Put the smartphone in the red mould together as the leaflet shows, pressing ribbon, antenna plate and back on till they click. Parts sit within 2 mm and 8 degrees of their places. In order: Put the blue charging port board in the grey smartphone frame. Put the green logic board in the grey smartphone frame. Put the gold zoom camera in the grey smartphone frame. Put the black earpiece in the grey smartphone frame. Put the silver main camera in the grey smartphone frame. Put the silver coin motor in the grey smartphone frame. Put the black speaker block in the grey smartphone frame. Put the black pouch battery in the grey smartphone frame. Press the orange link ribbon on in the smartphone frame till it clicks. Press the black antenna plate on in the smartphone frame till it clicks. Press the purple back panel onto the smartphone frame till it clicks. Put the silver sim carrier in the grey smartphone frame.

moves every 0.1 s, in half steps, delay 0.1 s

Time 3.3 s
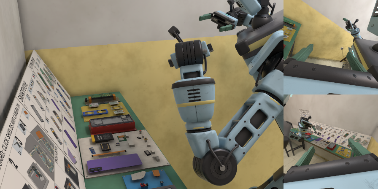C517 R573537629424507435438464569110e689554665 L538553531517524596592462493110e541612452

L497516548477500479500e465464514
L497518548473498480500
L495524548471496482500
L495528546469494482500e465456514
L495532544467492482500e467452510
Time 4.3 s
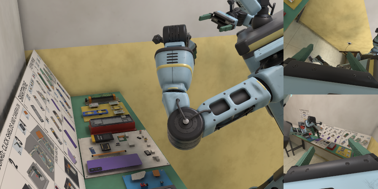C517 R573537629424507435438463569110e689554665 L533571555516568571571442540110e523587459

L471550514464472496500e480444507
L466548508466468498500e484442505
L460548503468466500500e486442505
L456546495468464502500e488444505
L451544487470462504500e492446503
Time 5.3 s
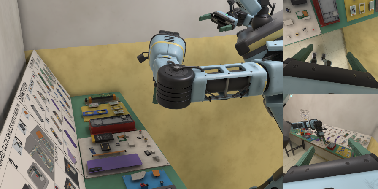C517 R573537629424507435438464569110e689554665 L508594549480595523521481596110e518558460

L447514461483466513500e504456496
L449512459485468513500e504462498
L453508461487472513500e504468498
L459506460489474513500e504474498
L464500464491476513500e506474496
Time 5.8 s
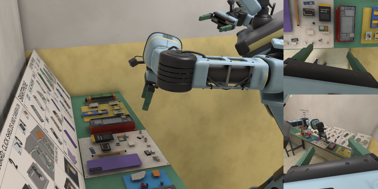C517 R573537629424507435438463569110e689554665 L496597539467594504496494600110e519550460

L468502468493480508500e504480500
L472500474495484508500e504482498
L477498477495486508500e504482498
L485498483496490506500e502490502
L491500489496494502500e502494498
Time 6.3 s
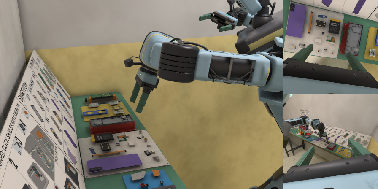C517 R573537629424507435438464569110e689554665 L488597530459591492479499598110e520544459

L496498494
hold
L500500500
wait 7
L483500491500496502500
L465500480500494502470
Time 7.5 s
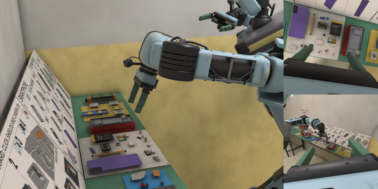C517 R573537629424507435438464569110e689554665 L487597530459591490478500597110e520543459

L444500467500494502500
L425500457500494502500
L415502451500492502500
L409502448500492502500
L409508448500492502500e500506496
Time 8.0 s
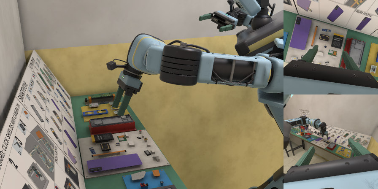C517 R573537629424507435438463569110e689554665 L468597519458590487471500596080e521546454

L411518450500492502500
L429544460500492504500
L452572471
L473574486498496502500
L492562497
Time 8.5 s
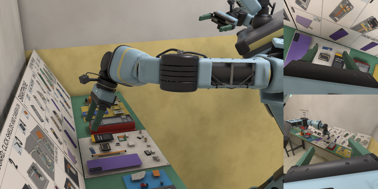C517 R573537629424507435438464569110e689554665 L450608507458589485465500594080e520553456

L500546502
L500534500
L500518500
hold
hold
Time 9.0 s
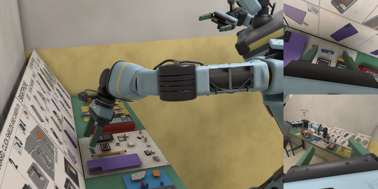C517 R573537629424507435438464569110e689554665 L449618507458589484464500593080e519557456

hold
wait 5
L500514500500500500460
L502526500500502500460
L502526500500502500460
L500518500500500500460
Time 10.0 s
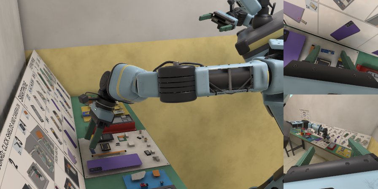C517 R573537629424507435438464569110e689554665 L449620507458589484465500594060e519558456

L500512500500500500470
L500510500
L500508500
L500506500
hold
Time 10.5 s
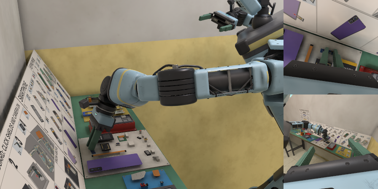C517 R573537629424507435438464569110e689554665 L449624507458589484465500594016e519560457

hold
L500500500500500500492
hold
hold
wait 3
L500482500
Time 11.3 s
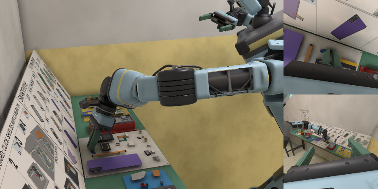C517 R573537629424507435438464569110e689554665 L449624507458589484465500594008e519560457

L502462504e500476500
L514448525502502500500
L527448548500504500500
L540462570500504500500
L549482583500506500500
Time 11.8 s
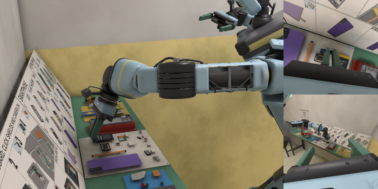C517 R573536629424507435438463569110e689554665 L453613514457589485466499594008e519554460

L554492589
L554496591500504500500e490492559
L552500591500506500500e492490563
L552500589
L554500587500504498500
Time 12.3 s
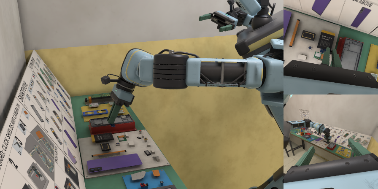C517 R573536629424507435438463569110e689554665 L467612539456589487471499596008e516552476

L551502583500506498500
L540504570500506500500
L531506554
L522512537500502500500
L513516523500504500500
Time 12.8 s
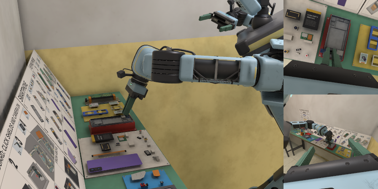C517 R573537629424507435438464569110e689554665 L478612557456589489475500597008e516553489

L505512510
hold
hold
hold
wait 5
L500506500500498500500
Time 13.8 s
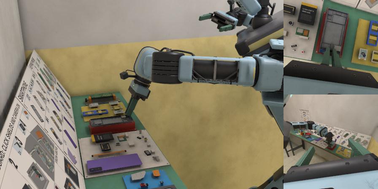C517 R573537629424507435438464569110e689554665 L480615560456589489476500597008e516554491

L498512500
L498512500
L500508500
L500506500
L500506500
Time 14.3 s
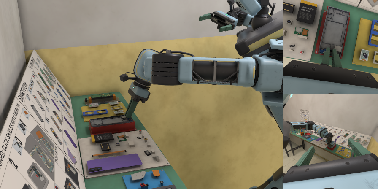C517 R573537629424507435438464569110e689554665 L479617560456589489475500597008e516556491

hold
hold
hold
L500502500500500500505
hold
hold
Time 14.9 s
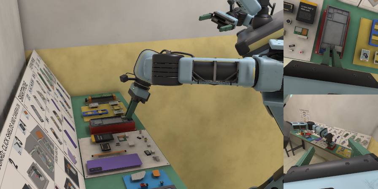C517 R573537629424507435438464569110e689554665 L479618560456589489475500597013e516556491

hold
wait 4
L500486496
L497474488500500500540
L494474464500500500540
L488484439500500500540e498480438
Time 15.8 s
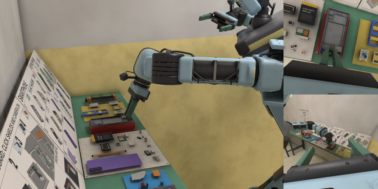C517 R573537629424507435438464569110e689554665 L479614558456589489475500597026e516554488

L483492421500500500540
L482498413500502500532
L485502417
L485504423
L488508437
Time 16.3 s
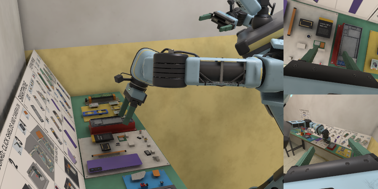C517 R573537629424507435438464569110e689554665 L476613539456589490476499597080e516552470

L491514454
L496520476
L499522490
L500514498
hold
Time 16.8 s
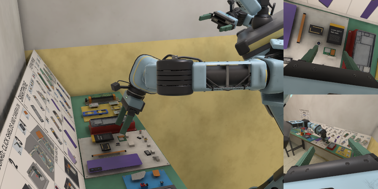C517 R573537629424507435438464569110e689554665 L474617528456589490476500597080e518555461

hold
L500500500
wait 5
L500516500500500500475
L498528502e498504506
L498528502e498504506
L500518500e498510504
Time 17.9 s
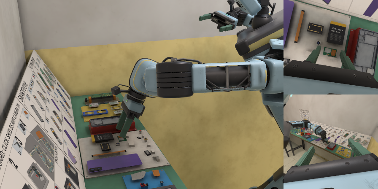C517 R573537629424507435438464569110e689554665 L474621528456589490476500597056e518556461

L502516498e498512504
L500510498
L498508500
L500508500
hold
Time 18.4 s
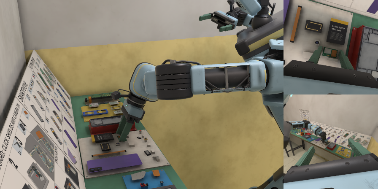C517 R573537629424507435438464569110e689554665 L474625528456589490476499597055e518558462

L500502500498500500491
hold
hold
hold
hold
hold
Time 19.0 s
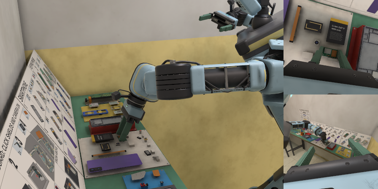C517 R573537629424507435438463569110e689554665 L473625528455589489476500597047e518558462

L500484500
L498462502
L487442515
L472436532
L453454555
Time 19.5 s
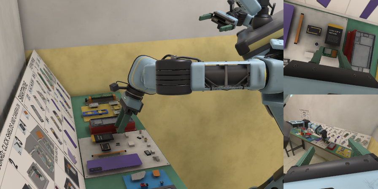C517 R573536629424507435438463569110e689554665 L471616530455589489476500597047e518555463

L438478572e489494587
L435496576e492504599
L435500574e498510600
L446504564
L457506551
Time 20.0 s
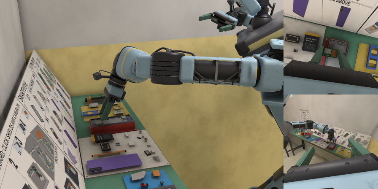C517 R573537629424507435438464569110e689554665 L455611549456589488476501597047e515554485

L470514534
L483518519
L492514506
hold
hold
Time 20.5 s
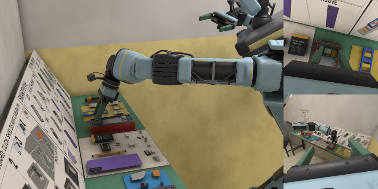C517 R573537629424507435438464569110e689554665 L449614555456589489476500597047e517557498

hold
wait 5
L498506500
L498512500
L498514500
L498510500
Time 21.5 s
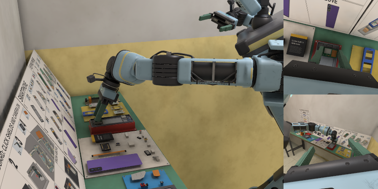C517 R573537629424507435438464569110e689554665 L449616555455589489476500597047e517558498

L500508500
hold
hold
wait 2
L500502498500500500507
hold
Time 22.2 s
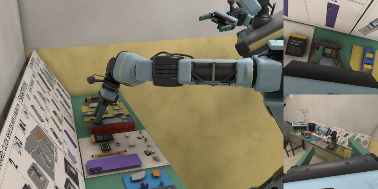C517 R573537629424507435438464569110e689554665 L449616555455589489476500597047e517559498

hold
hold
hold
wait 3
L504488498500510498500
L510478493500520498500
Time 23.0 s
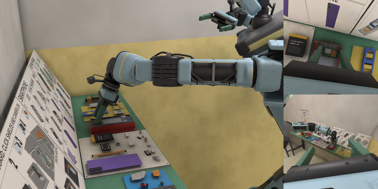C517 R573537629424507435438464569110e689554665 L449616555455589490479500598054e516558497

L515476487500528500500
L525486480500534500492
L531492476500536500500
L534494474502536498500
L540496469502538498500
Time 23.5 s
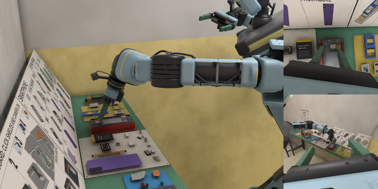C517 R573537629424507435438464569110e689554665 L455612550454589503507500600046e515555483

L542498467500536498500
L542498467500536498500
L544498467500536498500e514492431
L546500465500536500500
L548500465500536500500
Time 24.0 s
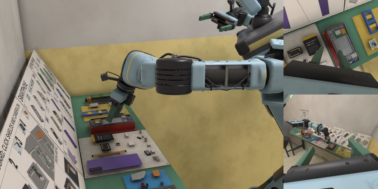C517 R573536629424507435438463569110e689554665 L469611541459589520544500590046e519554459

L548502463500538498500
L546500465500538498500
L548500465500536498500
L546500467500536498500
L546502467500536498500
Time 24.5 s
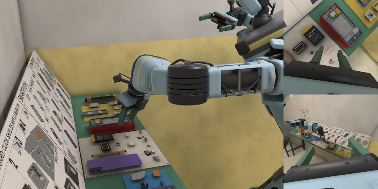C517 R573537629424507435438464569110e689554665 L482611531469589532572500569046e526555442

L544504467500536498500e527500454
L542504467500538498500
L538504472500538498500
L535508476500536498500
L529512478500534500500
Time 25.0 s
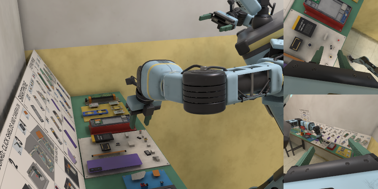C517 R573537629424507435438463569110e689554665 L492612524481590540590500543046e532556432

L521518485500528500500
L512522493500520500500
L506516498500512500500
hold
hold
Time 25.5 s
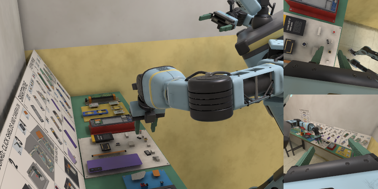C517 R573537629424507435438464569110e689554665 L496617521489590543597500525046e535559428

hold
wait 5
L500512500498500498472
L500522502
L498520502
L498514500
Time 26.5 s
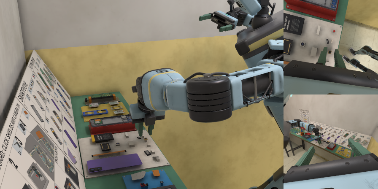C517 R573537629424507435438464569110e689554665 L496620521490590542597500525018e534560429

L500512500
L500508500
L500506500
L500504500
hold
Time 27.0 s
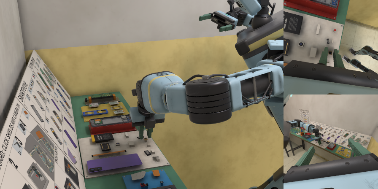C517 R573537629424507435438464569110e689554665 L496622521490590542597500525018e534561429

hold
L500500500500502500491
hold
L500500500500500500500
hold
hold
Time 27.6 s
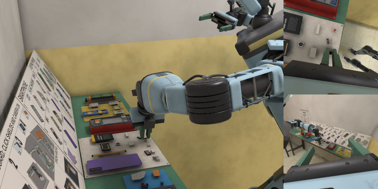C517 R573537629424507435438464569110e689554665 L496622521490590542597500524011e534561429

hold
L498482500
L494464504e498480502
L473454518
L448456533
L427472549
